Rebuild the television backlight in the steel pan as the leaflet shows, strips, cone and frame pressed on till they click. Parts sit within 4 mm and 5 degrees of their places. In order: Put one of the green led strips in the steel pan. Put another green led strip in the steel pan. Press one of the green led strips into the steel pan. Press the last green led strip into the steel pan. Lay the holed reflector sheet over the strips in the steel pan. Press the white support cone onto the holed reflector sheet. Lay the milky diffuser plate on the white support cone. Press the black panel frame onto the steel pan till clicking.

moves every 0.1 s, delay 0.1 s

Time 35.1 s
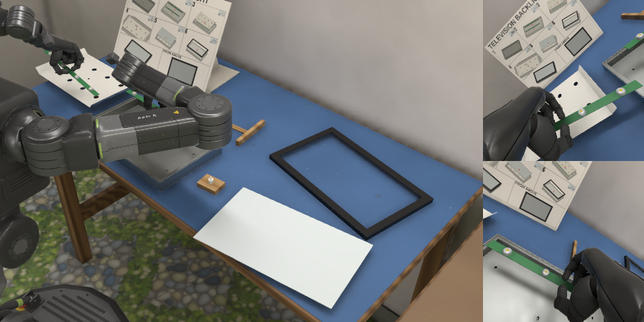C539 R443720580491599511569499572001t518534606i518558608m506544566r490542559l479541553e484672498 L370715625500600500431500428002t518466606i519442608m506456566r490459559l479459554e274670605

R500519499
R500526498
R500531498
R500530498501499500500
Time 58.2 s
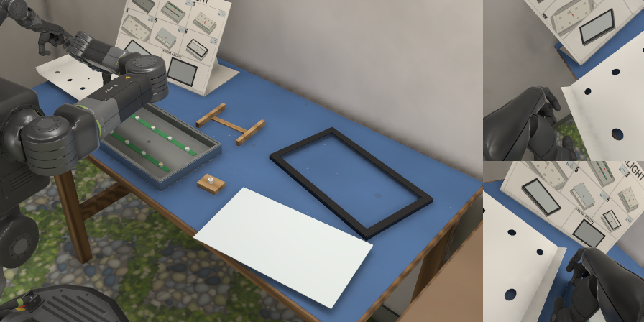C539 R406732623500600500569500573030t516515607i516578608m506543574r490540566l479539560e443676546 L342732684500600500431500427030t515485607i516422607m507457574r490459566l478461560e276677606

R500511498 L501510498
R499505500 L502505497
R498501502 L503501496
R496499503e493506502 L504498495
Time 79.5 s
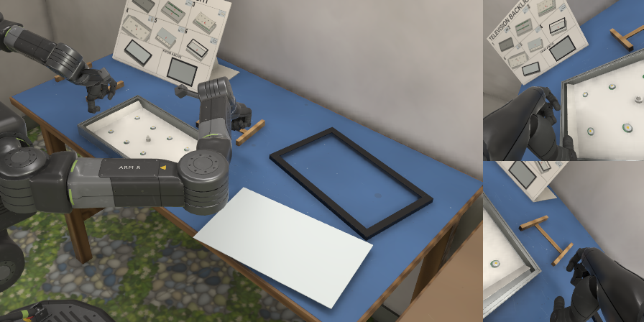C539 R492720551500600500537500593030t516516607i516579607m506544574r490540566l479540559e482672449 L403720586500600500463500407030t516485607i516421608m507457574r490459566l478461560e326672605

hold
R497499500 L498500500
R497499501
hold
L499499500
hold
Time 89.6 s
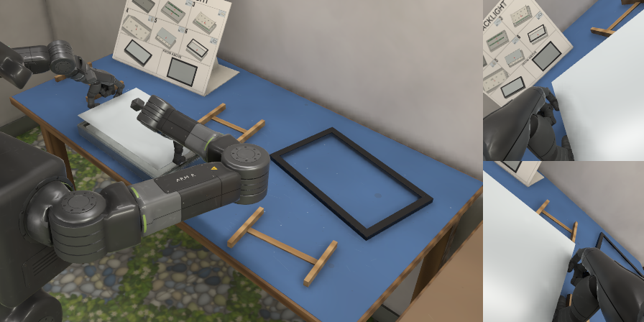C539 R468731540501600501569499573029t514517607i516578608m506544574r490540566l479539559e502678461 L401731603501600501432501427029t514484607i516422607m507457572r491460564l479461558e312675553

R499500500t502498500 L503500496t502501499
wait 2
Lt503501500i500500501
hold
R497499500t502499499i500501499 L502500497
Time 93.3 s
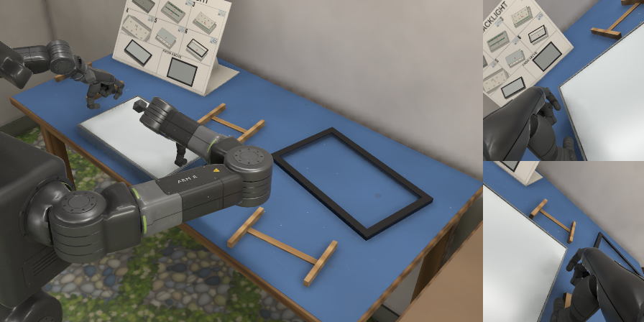C539 R468728540502600501568498573036t515512612i515583614m506544574r490540566l479539559e503677460 L400728603501600501432501427035t515488611i515418613m507457574r490460566l479461560e311674552

R484495508t499485513i500514512 L509493486t501514513i500487512
R483498508t500483507i501513505 L511497485t501517508i501485505
R483499508t501486501i500511500 L511498484t501513502i500489500
R484499508t500492499i500507499 L511499484499500501500t500508500e507497502
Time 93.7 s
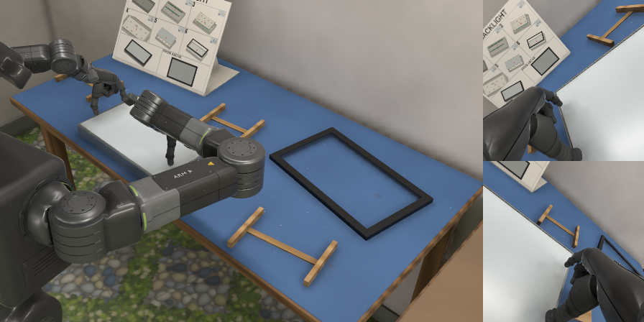C539 R461727543501600501568499573064t515493624i515600625m506544574r490540566l479539559e499676466 L404727597501600501432501427063t516506624i515398625m507457574r490460566l479461560e313674553

R486500507 L511499484t499504499e507496502
R489503505499500501500 L510499485i500499500
R494505502 L508501487
R498504500500500500500 L506503490
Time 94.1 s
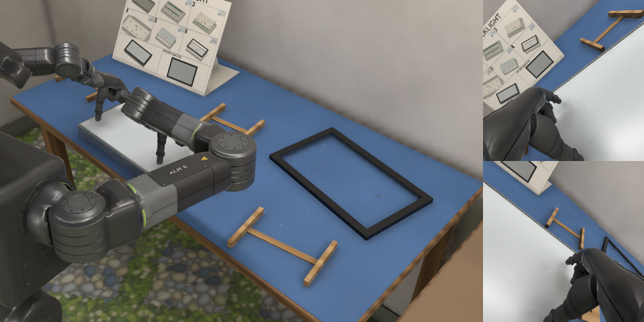C539 R457728546500600500568500573069t515490624i515604624m506544574r490540566l479539559e496677471 L408727592500600500432500427069t515510624i515396624m507457574r490460566l479461560e315673554

R500504499 L503504494
R500504499 L501504497
R500504499 L500504499
R500504499 L500504499
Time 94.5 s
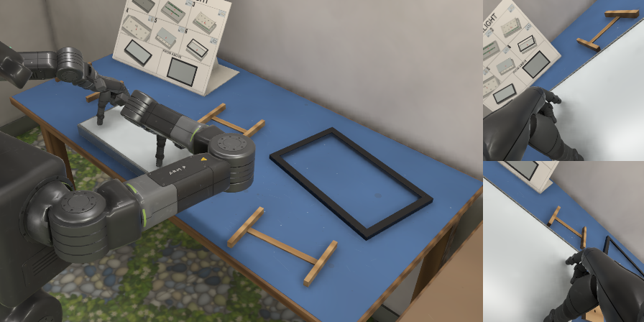C539 R457730546500600500568500573069t514489623i515604624m506544574r490540566l479539559e495678471 L409729590500600500432500427069t515510623i515396624m507457574r490460566l479461560e316674554

Rt501500500 L500504499
L501503499
hold
L500501499
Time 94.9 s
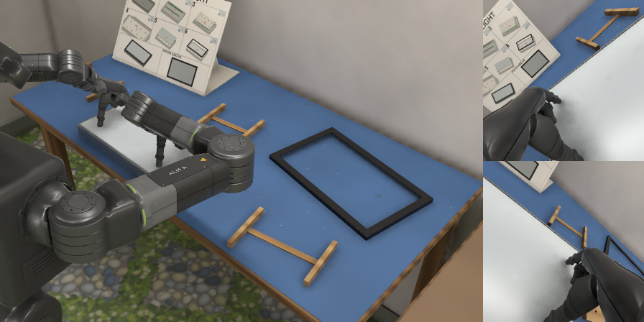C539 R457730546500600500568500573070t514489623i515604624m506544574r490540566l479539559e495678471 L409730590500600500432500427069t515511623i515396624m507457574r490460566l479461560e316675554

Rt502502501
Ri501500500
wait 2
R500501498
R500501499
R501501500t502502501 L500500500t501498500
R501501501 L500500501
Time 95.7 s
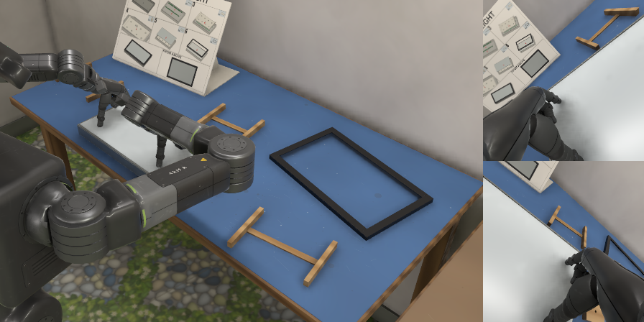C539 R457730546500600500568500573069t515488623i516602625m506544574r490540566l479539559e495678471 L409730591500600500432500427070t515511623i515396624m507457574r490460566l479461560e316675554

R501501501t502503501i500502499 L501500502
R501501501i500503499
Ri500504499
Rt500501500i500505498 L500499499
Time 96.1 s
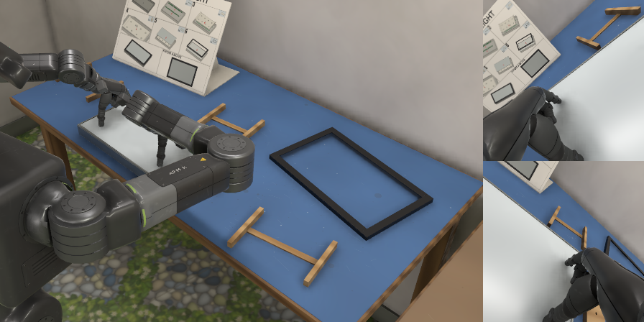C539 R457731547500600500568500573068t516490624i515602625m506544574r490540566l479539559e495678471 L410731591500600500432500427068t516510623i515396624m507457574r490460566l479461560e316675554

R500500499
Rt499501500 Lt500501500i501500500
hold
Ri500499501 Lt500498500
R500499499i500498501 Lt500496500
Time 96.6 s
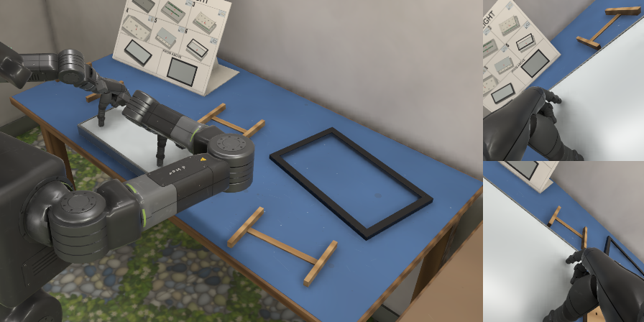C539 R457731547500600500568500573070t516489623i515606623m506544574r490540566l479539559e495678471 L409731591500600500432500427068t516510623i516396624m507457574r490460566l479461560e316675554

hold
hold
Lt500498501i500501500
Ri500498501
Rt499501500
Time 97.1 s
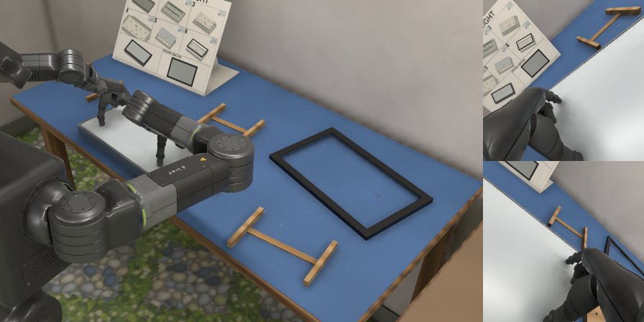C539 R457731547500600500568500573069t515490623i515605624m506544574r490540566l479539559e495678471 L409731591500600500432500427065t516507623i516396624m507457574r490460566l479461560e316675554

Rt499502500 Lt499499500
Li499500500
R500499499t500503500 L501499499
R500497499t500503500i499500500 L501497499
R500494499 L500494499
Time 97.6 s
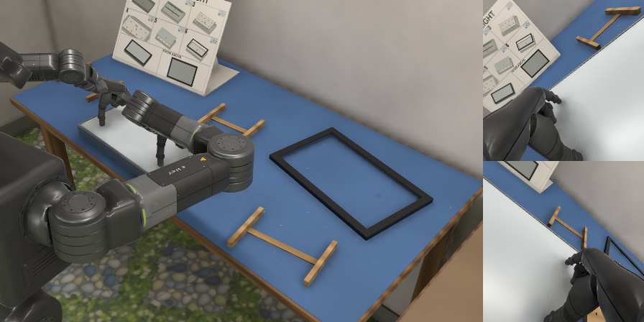C539 R457730547500600500568500573066t515492623i515603625m506544574r490540566l479539559e495678471 L410731591500600500432500427065t515506623i515396624m507457574r490460566l479461560e316675554

R500491499t500499501 L500491499t500501500
R501491498t500497501i500501500 L500491499t500504500
Rt500497500 L500494499
hold
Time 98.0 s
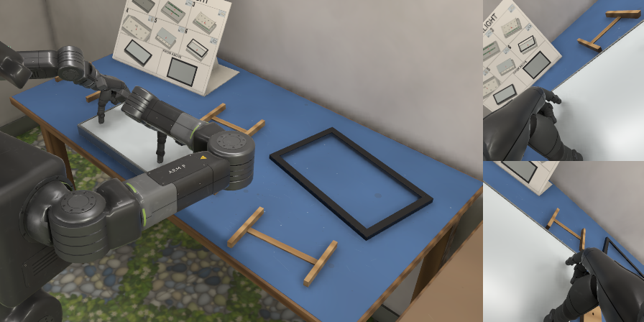C539 R457728547500600500568500573067t515491624i515603625m506544574r490540566l479539559e495677471 L410728591500600500432500427068t515510623i515396624m507457574r490460566l479461560e316674554

R500499499
hold
hold
R500499499
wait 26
R500497499t500508501i500494501 L500496499t500491501i500510501
R500493499t500513501i500489501 L500493499t500486501i500516498
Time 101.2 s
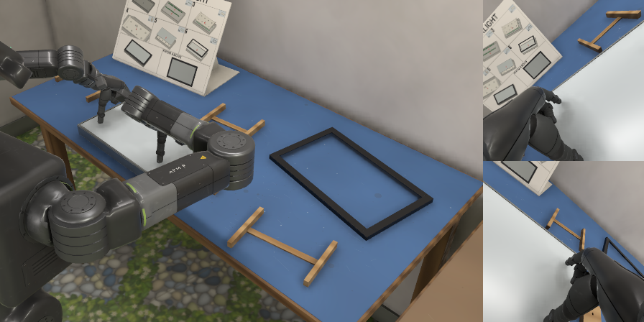C539 R457728547500600500568500573066t515491624i515601625m506544574r490540566l479539559e495676471 L410728592500600500432500427066t515509624i515398624m507457574r490460566l479461560e316674554

R501488499t500514498i500490500 L501488499t500486498i500515495
R504486499500499500500t500511494 L503486500500499500500t500489492i500512487
R516486500500498500500t500510487i500494491 L512485505500497500500t501489485i501510485
R531488502501497500500t501510485i501490484 L522486512500495501500t501490485i500504493
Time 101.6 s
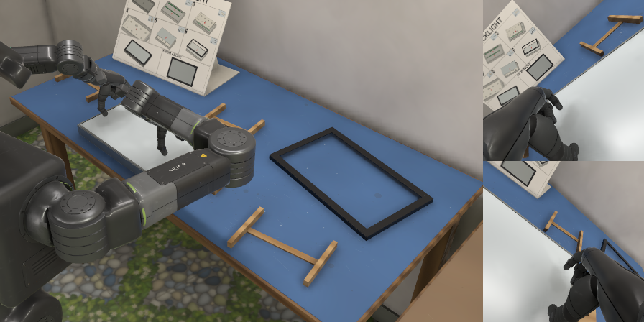C539 R459723547501600500567500574042t515508619i515589624m506544574r490540566l479539559e496674470 L411723593500600500433500426038t515491617i515419613m507457574r490460566l479461560e318672554

R544492503500496501500t501507493i501489489 L533490519500492500500t500495491i501503494e540493507
R550496504500496501500t500512496i501488497m500500498r500500498l500501498 L539493523500490500500t499498498i500501500
R552497505500495500500t500501497i500500497m500499500r499500500l500501500 L538496522501491500500t500496500i501506498m500500498r500500499l500500499
R551497505501495499500t499504498i500497498m500500499 L533497519501492500500t500499499i500500499m500499500r500500501l501500500
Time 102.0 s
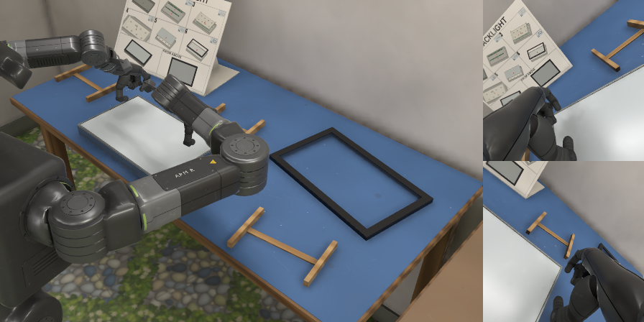C539 R479721550500600500562500578024t516520610i516575614m506544573r490540565l479539558e503673461 L426720602500600499443499418030t515485609i516423609m507457574r490460566l479461560e336670557

R551497504501495499500t500509497i501490495m500500498r500500498l500500499 L523498514501493500500
R550498504501495500500t500497500i500502498m500500501r500500501l500499501 L514498509m500500501r500500501
R551497504500495500500t501503499i501498499m500500499r500500499l500500499 L506498504501498500500
R550497504500496500500t501493499i500507498m500500502r500500502l500500501
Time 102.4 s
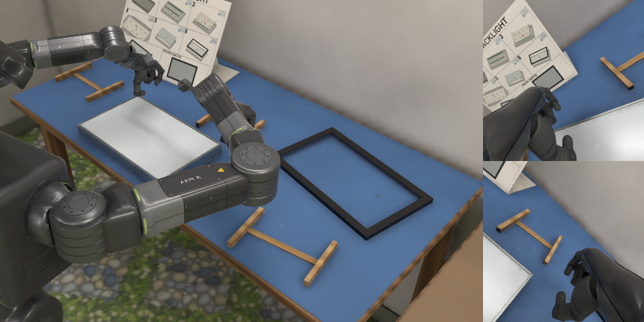C539 R501720552500600500556500583023t516520608i516574610m506543573r490540565l479539559e507673454 L433720606499600500448499415030t515484608i516422608m507456574r490460566l479461560e346670556

R547497504501496500500t500495499i500504498
R541498504501496500500
R531498503501497499500
R519498502
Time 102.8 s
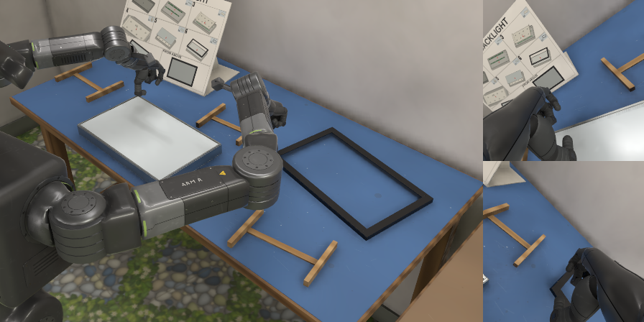C539 R518720554500600500552500586030t516516607i516578608m506543574r490540566l478539559e507673453 L433720606499600500448500414030t515484608i516422608m507457574r490460566l479461560e346670556

R509499500
R502499499500500500500
hold
hold
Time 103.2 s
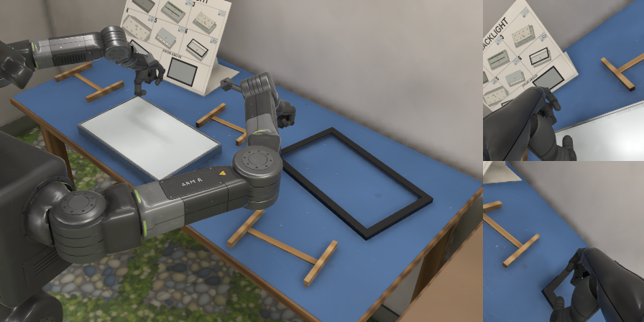C539 R521720554500600500552500586030t516515607i516578608m506543574r490540566l478539559e507673454 L433720606499600500448500414030t515484608i516422608m507457574r490460566l479461560e346670556

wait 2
R498498500 L499499500
hold
R498498500 L499499500
hold
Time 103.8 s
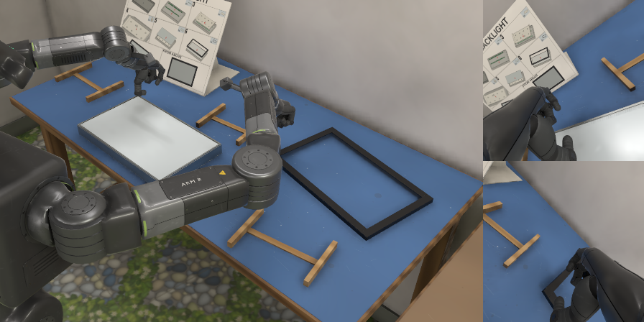C539 R520720555500600500552500586030t516515607i516578608m506543574r490540566l478539559e507673454 L433720607499600500448500414030t515484608i516422608m507457574r490460566l479461560e346670556

hold
hold
B502498496
B508492485
B516484469
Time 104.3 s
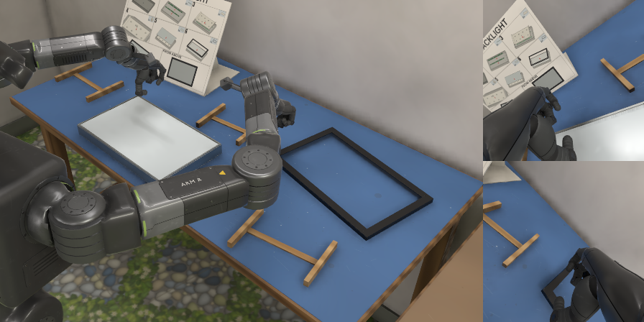C539 R523719552501600500553499585030t516515607i516578608m506543574r490540566l478539559e509673452 L437720606500600500447500415030t515484608i516422608m507457574r490460566l479461560e351670557

B524476454
B530470443
B534466435
B535464432
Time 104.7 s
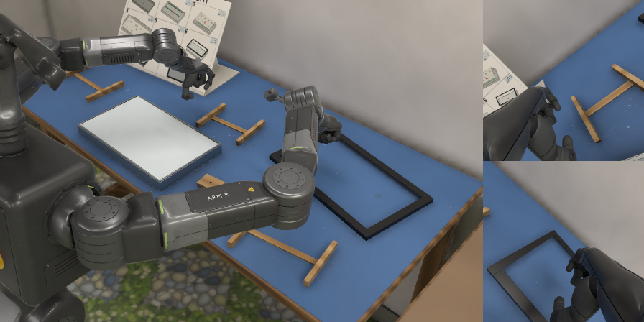C539 R559720531500600500567500575030t516515607i516578608m506543574r490540566l478539559e527673434 L483720598499600500433499426030t515484608i516422608m507457574r490460566l479461560e389671564

B534464434
B532467439
B526473448
B520480460
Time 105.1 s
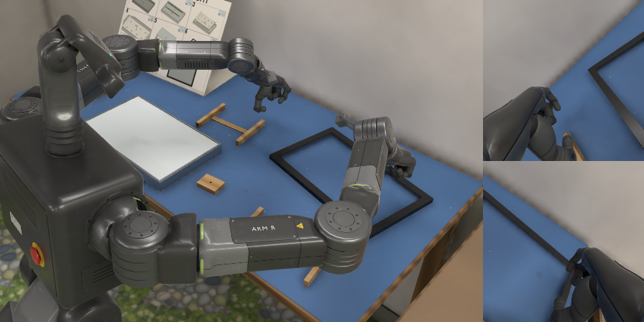C539 R593720499500600500579500561030t516515607i516578608m506544574r490540566l478539559e544673410 L531720579499600500421499439030t515484608i516422608m507457574r490460566l479461560e431670564

B512488476
hold
hold
hold
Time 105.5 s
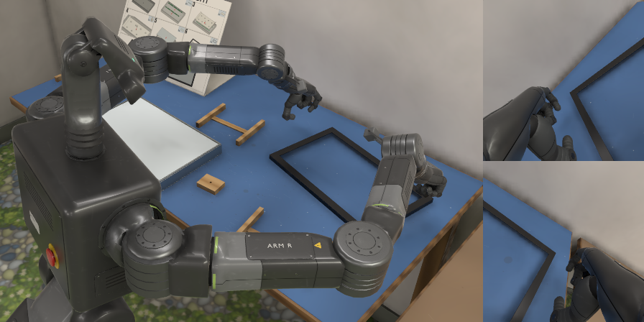C539 R599719491500600500582500558030t516515607i516578608m506543574r490540566l478539559e546673404 L540720574499600500418500442030t515484608i516422608m507457574r490460566l479461560e440670564

hold
hold
hold
hold
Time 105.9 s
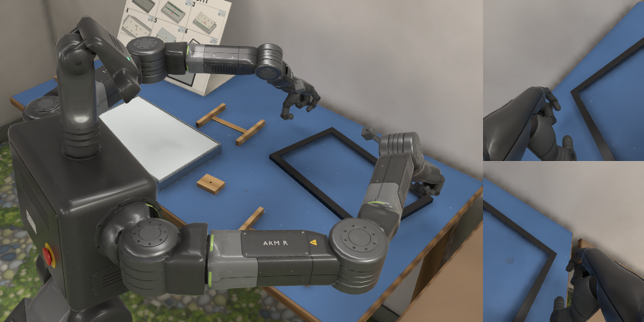C539 R599720491500600500582500558030t516515607i516578608m506543574r490540566l478539559e546673405 L541720574499600500418500443030t515484608i516422608m507457574r490460566l479461560e441670563

R498498500
hold
hold
R499505499 L499505500
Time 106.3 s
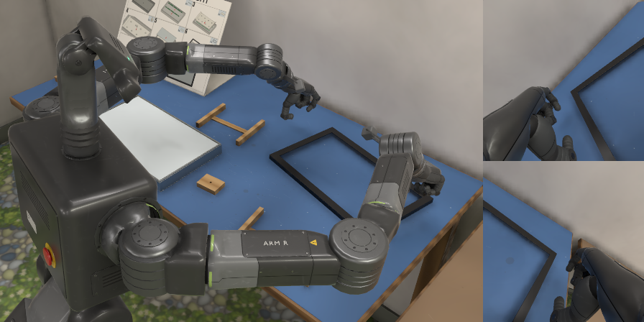C539 R599720492500600500582500558030t516515607i516578608m506543574r490540566l478539559e546673405 L540720574499600500418500443030t515484608i516422608m507457574r490460566l479461560e441670563

R499513499 L500513500
R500524499 L500524500
R500530499 L500531500
R499530499 L500530500
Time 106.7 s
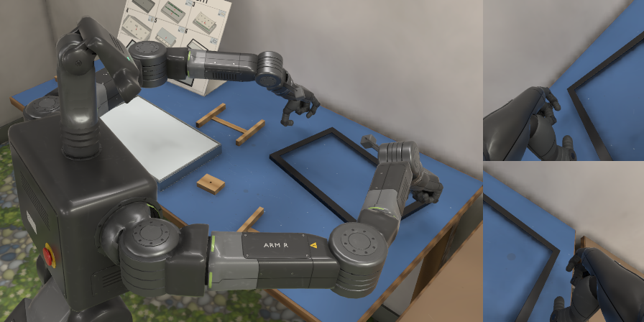C539 R599727491500600500582500558030t516515607i516578608m506544574r490540566l478539559e546675405 L541727575499600500418500442030t515484608i516422608m507457574r490460566l479461560e441673563

R499524500 L500525499
R499520500 L499520499
R499517499 L499517499
R499515499 L499514500
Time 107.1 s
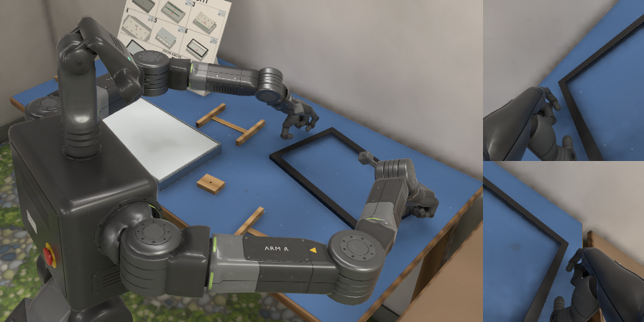C539 R599739491500600500582500558030t516515607i516578608m506543574r490540566l478539559e546681406 L541739575499600500418500443030t515484608i516422608m507457574r490460566l479461560e442680562

R499512500 L499512499e502504498
R497507502 L500507497
R496501503 L501501496
R496498504 L502498496
